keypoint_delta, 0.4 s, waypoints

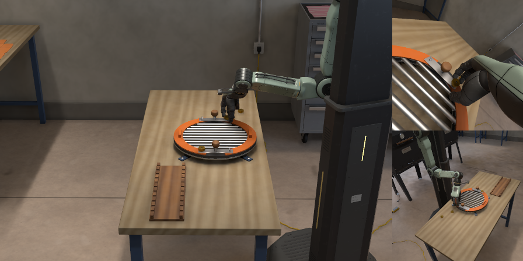R 145 1070 2245, -1 100 1, -21 -1 98, 40, tips 20 33 149, 36 93 152, 8 90 152, -13 49 80. Base. Camera 1140, 0 45 89, 100 0 0

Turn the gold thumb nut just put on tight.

R498502518506500515502502484t500499500i493482497m500489498r500500500 B499500500
